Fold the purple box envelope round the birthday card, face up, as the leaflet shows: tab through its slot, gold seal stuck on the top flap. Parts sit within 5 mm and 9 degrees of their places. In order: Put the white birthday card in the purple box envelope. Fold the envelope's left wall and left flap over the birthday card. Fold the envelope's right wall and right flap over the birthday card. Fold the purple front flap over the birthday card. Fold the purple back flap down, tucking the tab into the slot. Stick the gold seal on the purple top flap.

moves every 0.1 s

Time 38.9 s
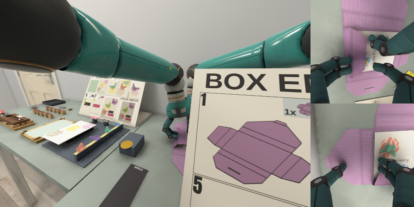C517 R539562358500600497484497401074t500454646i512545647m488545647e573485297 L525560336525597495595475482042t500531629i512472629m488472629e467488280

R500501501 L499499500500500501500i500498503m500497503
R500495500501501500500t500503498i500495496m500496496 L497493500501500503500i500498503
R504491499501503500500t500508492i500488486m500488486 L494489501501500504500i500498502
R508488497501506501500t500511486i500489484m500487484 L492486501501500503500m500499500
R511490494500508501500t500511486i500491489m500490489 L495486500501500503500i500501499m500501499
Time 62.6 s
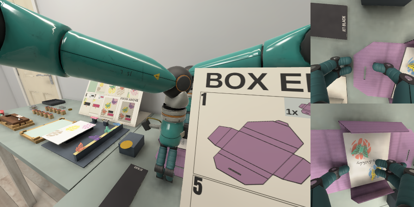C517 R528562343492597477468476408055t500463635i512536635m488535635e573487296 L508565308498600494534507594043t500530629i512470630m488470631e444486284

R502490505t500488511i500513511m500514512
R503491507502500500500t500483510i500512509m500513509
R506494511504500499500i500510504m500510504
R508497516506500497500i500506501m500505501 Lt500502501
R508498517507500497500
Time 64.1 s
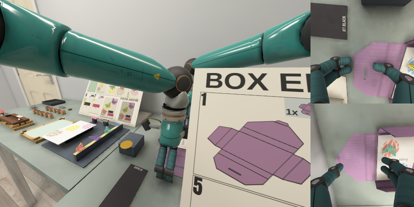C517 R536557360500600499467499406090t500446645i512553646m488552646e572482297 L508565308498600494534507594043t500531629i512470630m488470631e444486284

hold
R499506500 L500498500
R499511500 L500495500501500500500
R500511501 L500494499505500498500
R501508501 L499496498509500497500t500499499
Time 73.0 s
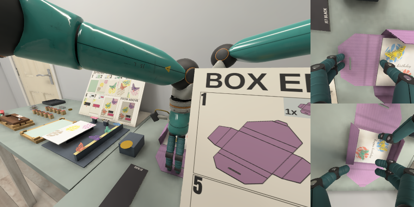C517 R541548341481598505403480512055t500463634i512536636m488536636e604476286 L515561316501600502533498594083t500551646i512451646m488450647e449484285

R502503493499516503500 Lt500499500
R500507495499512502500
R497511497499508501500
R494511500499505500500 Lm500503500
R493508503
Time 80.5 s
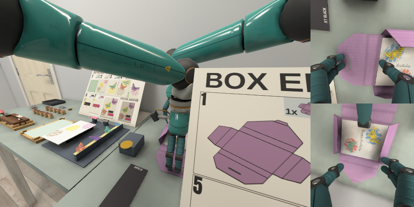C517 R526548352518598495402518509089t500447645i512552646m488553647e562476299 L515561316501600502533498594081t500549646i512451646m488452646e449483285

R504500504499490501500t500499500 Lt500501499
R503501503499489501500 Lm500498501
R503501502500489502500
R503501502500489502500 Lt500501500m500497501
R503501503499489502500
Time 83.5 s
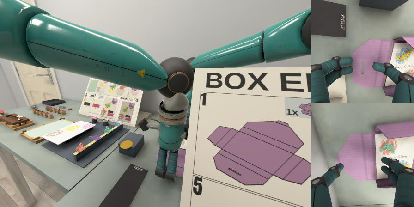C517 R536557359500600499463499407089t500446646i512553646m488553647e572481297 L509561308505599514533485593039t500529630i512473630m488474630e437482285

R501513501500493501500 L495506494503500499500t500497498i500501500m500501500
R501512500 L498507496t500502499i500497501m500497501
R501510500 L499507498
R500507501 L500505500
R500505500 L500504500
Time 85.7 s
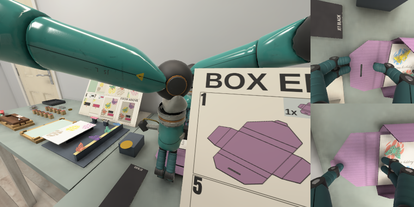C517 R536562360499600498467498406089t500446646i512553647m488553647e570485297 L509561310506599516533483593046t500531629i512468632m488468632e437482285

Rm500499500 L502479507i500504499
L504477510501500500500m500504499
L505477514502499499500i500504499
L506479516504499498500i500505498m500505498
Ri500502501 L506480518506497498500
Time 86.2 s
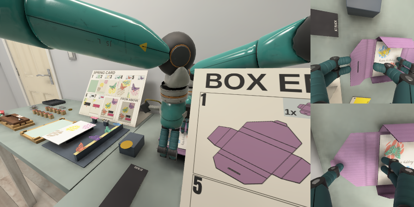C517 R536562360499600498467498406089t500446646i512553647m488553647e570485297 L511549315507598519532480593044t500531629i512470631m488470631e437476286

L505483517506495498500
L503490511i500499500m500499500
L501497504501499500500
hold
Ri500501500m500500499 L500500500
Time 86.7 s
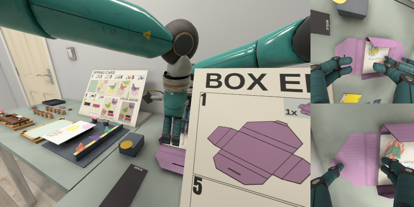C517 R536562360499600498467498406090t500446646i512553647m488553647e570485297 L512544320507597525527474593042t500531629i512472630m488471630e438473286

Rm500501500 L500501499
Rm500501500 L497509492499501500500
R500507500 L494517485497502501500
L493520482496502501500e495507499
L493520481496502501500
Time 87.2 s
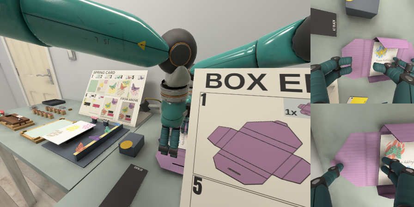C517 R536562360499600498467498406090t500446646i512554646m488553646e570485297 L511550314507597521530478593043t500531629i512471630m488471630e437476286

L493520482496502501500
L494520484497502501500
Ri500500501 L497518489498501501500
L499517495
L500515499
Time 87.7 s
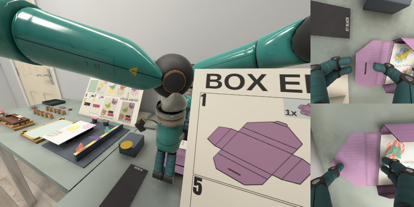C517 R536562360499600498467498406090t500446646i512554646m488553646e569485297 L508561307506598517532482593043t500531629i512471630m488471630e435481285

L500512501
L500508502
Rm500499500 L500505502
Ri500499501 L502502505
L503501507
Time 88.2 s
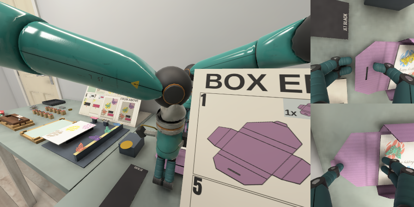C517 R536562360499600498467498406090t500446646i512554646m488553646e569485297 L508565307506598517532482593043t500531629i512471630m488471630e436484285

L503501508
L502501508i500499501m500499501
L502500506
Rm500500501 L501499503
L500496502
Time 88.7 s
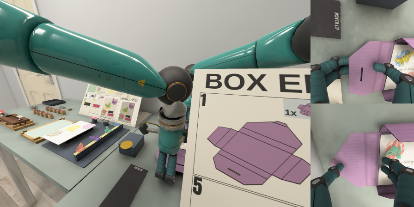C517 R536562360499600498467498406090t500446646i512553646m488553646e569485297 L510564310506598516532483593044t500531629i512470631m488470631e438484285

L500491501
L501487502
Ri500499501 L501483503
L502481506
L503479509
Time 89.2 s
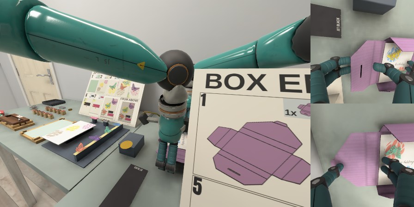C517 R536562360499600498467498406090t500446646i512553647m488553647e569485297 L510557312506598517532482593044t500531629i512470631m488470631e437479285

L504478511502500499500
L505479513504500499500i500501499
L505480515505497499500
L505483515505495498500
Rm500500499 L503491510m500501499
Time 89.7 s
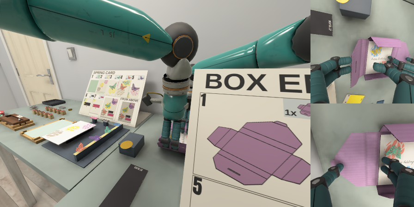C517 R536562360499600498467498406090t500446646i512553647m488553647e569485297 L512545319507597524528475593044t500531629i512471630m488469631e438473286

Ri500498501
L500500501
Lm500501500
hold
Lm500502500
L500501501
hold
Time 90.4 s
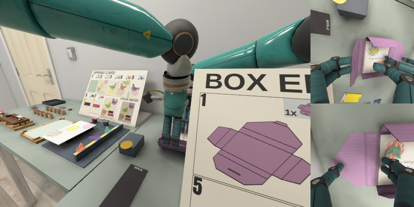C517 R536562360499600498467497406090t500446646i512553647m488553646e569485297 L513544320507597525528474593043t500531629i512471630m488470631e438473286

hold
L497499512503493499500t500503501i500496502m500497502
L494496523505487499500t500506507i500489511m500489512
L495498524505486499500t500509511i500490511m500488513
L499502520506486499500i500493508m500491511
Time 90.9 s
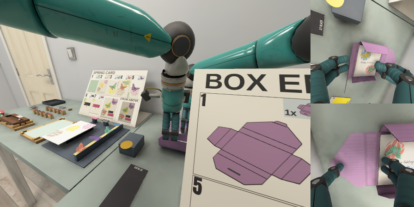C517 R536562360499600498467498406090t500446646i512553647m488553646e569485297 L511543327504595531513469594059t500537636i512461639m488460641e439473286

L500505515506485500500m500496506
L500506512506485500500t500503503m500500503
Ri500499500 L500506511505486500500t500501500m500502500
L500507510505487500500t500499499m500504499
L500506508504488500500t500500499m500504498
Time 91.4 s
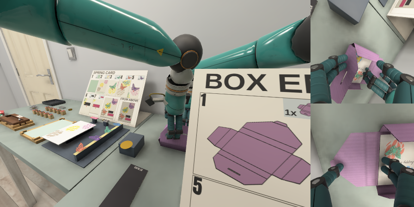C517 R536562360499600498467498406090t500446646i512553646m488553646e569485297 L510546334495592540488460591066t500541641i512459642m488456645e446475286

Rm500500501 L501505508502490500500m500504498
L502505508501494500500m500504498
Ri500498501 L502506507501497500500m500504498
L502506507
L502508508m500505499
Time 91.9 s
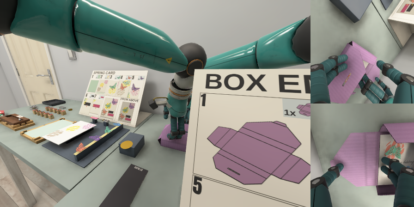C517 R536562360499600498467498406089t500446646i512553646m488553646e570485297 L510548337490591541479458588066t500542641i512459642m488457642e450477286

R500507500i500499501 L502509507
L501509505
L501508504m500504500
Rm500501500 L500507503
Ri500499501
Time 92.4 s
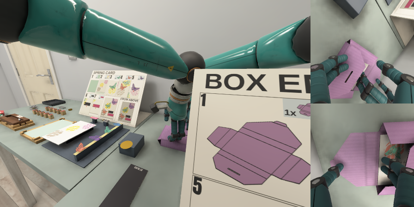C517 R536562360499600498467498406089t500446646i512553646m488552647e570485297 L511552339491591541478458588064t500542641i512459642m488462641e452480285

Lm500501501
Lm500500501
Lm500499501
hold
Ri500499502 Lm500498501
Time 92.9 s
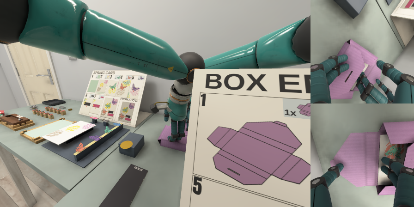C517 R536562360499600498467498406089t500446646i512553646m488553647e570485297 L511552339491591541478458588064t500542641i512459642m488462641e452480285

hold
Rm500502501 Lm500497501
Rm500501500 L499502499m500497501
Rm500499500 L498502497m500496501
Ri500500501 L498502496
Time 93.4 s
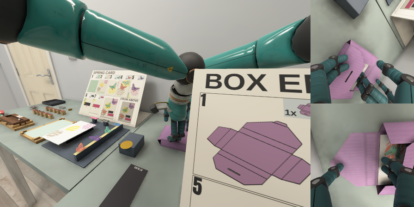C517 R536562360499600498467497406090t500446646i512553647m488554647e569485297 L511552339491591541478458588064t500542641i512460642m488462642e451480285

L498502495m500495501
L498502495e498496501
L498502496m500494501e499496501
Ri500499500 Le499499501
Lm500493501
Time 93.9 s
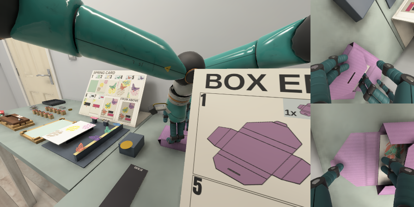C517 R536562360499600498467497406089t500446646i512553647m488553647e569485297 L510552337491591541478458588064t500542641i512460642m488462642e450478285

Ri500499500
Ri500500501 Lm500492501
L500502499
Lm500492501
Lm500491501
Ri500500501 L501502502m500491500
L502502504
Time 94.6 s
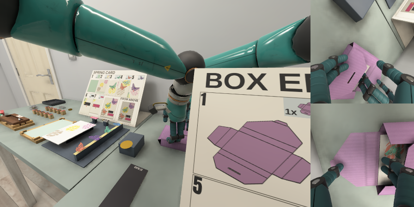C517 R536562360499600498467498406090t500446646i512553647m488553647e570485297 L510552337490591541478458588065t500542641i512460642m488460642e450478285

L502503503
L502505501
L501506499m500495501
L500505498
Ri500501501 L500505497m500495502
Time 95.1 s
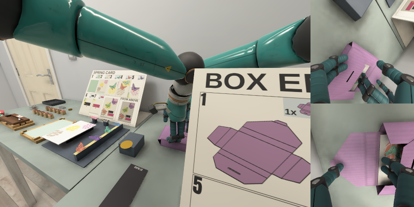C517 R536562360499600498467498406090t500446646i512553647m488553647e570485297 L510552338491591541478458588065t500542641i512460642m488459641e450478285

L499504496
L499504496
L498504497
hold
L499504498
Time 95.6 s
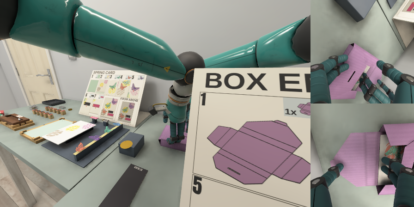C517 R536562360499600498467497406090t500446646i512553647m488553647e570485297 L510552336491591541478458588064t500542641i512460642m488462642e450478285

Lm500491501
L499504499m500490501
hold
Lm500489501
hold
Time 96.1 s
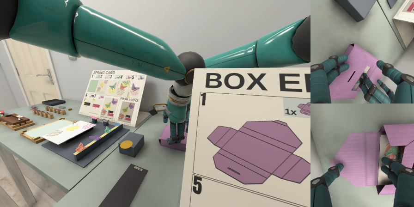C517 R536562360499600498467498406090t500446646i512553647m488553647e570485297 L510552336491591541478458588064t500542641i512460642m488462642e450478285

L498504498m500488501
L498504496
L498504496m500488501
L498505496m500487501
L498505497
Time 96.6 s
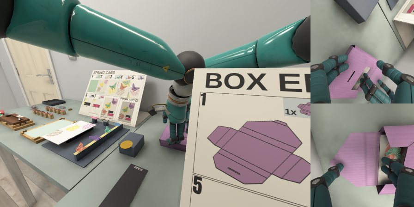C517 R536562360499600498467498406090t500446646i512553647m488553647e570485297 L510552335491591541478458588064t500542641i512460642m488461642e449478286

L499505497
L499505498
Lm500488502
hold
Ri500501500 Lm500488502
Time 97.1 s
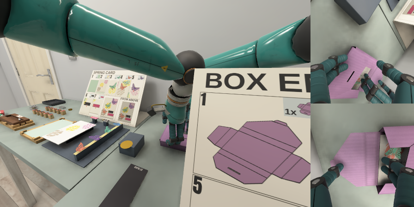C517 R536562360499600498467498406090t500446646i512553647m488553647e570485297 L509552334491591541478458588065t500542641i512459642m488459642e448478286

hold
hold
R500507501500500500500m500499500 L501505501
R500507500498500501500i500501501 L501504502
R500507498499501500500 L500504501500501501500
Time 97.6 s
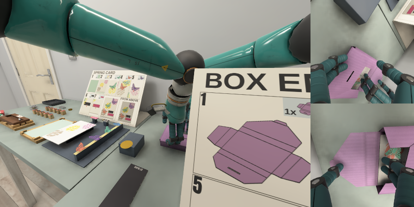C517 R536562360498600496467496406090t500446645i512553647m488553647e568485297 L509552335491591541478458588066t500542641i512459642m488458642e448478286

R499506495499502500500 L498505498500502501500
R498506492499503500500m500501500 L496505495501504501500
R497507488500505500500 L493505492501505501500m500491501
R497507484500506500500 L490506491500505501500
R496507482499506500500t500503500i500504500 L489505491500506501500m500493501
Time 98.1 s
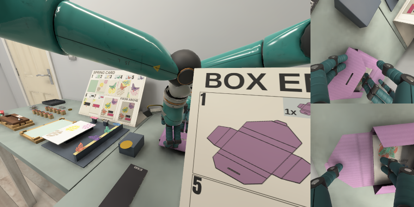C517 R534562355498600496461496408090t500444645i512550647m488553647e574485297 L507552332493591542484458589069t500542641i512459642m488452643e444477286

R495507482499506500500i500505500 L489503491500507501500m500499500
R495507481500506500500t500504501i500506500e515498497 L490501490500506501500m500505500
R496507481500506500500 L491501490500506500500m500509499
R496507482499506500500t500504501i500506500 L492501491500506500500m500508499
R497507484499506500500 L492501492499505500500
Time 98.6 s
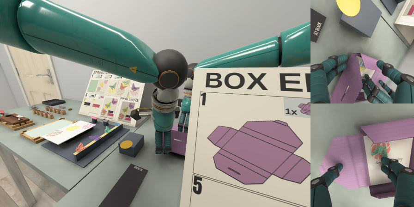C517 R532562347498600497451496413091t500445646i512552647m488553647e581483295 L502553326498590543495457590067t500542641i512459642m488457642e435476286

R498507486499505500500i500505500 L494501494499504500500
R498507489499503500500 L496501496500503500500
R499507491499502500500 L498501497m500501500
Rt500504500i500502500
Ri500501500
